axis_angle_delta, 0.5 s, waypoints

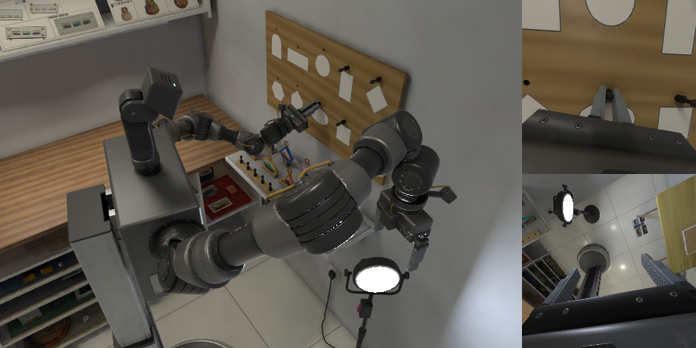R 502 -382 519, 0 0 -100, 0 -100 0, 110. L 735 420 385, 94 14 31, 20 -96 -19, 13. Base. Camera 31 -828 1209, 27 72 -63, 93 -37 -3

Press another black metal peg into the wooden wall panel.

right position: 0.0 0.0 0.0
left position: -1.5 -0.4 -0.2; gripper: 2.8
base: 0.0 0.0 0.0
